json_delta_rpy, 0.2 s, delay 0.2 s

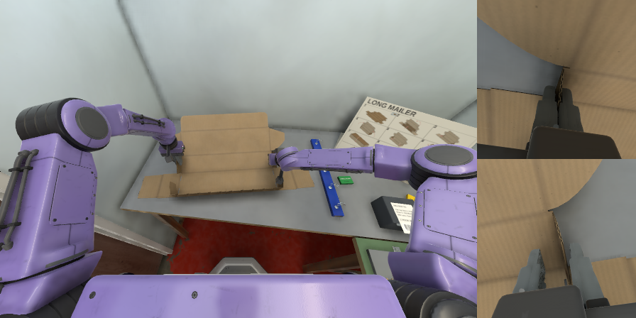R 591 -174 73, 61 3 -79, 5 -100 0, 30. L 585 291 58, 0 0 -100, 6 -100 0, 6. Base. Head 0 53. Camera 125 -1 686, 60 0 -80, 0 -100 0

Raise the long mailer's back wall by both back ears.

{"right": {"position": {"x": -8.0, "y": 0.1, "z": 8.7}}, "left": {"grip": 0.00}}
